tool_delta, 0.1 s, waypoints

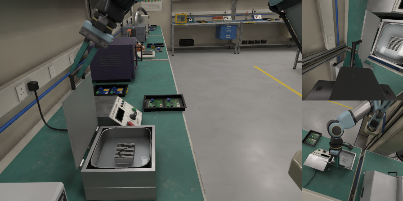R -218 172 609, -56 81 -16, 82 57 -1, 12. Camera 1395, -1 40 91, 100 3 0

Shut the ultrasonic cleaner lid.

R499500500499500499489
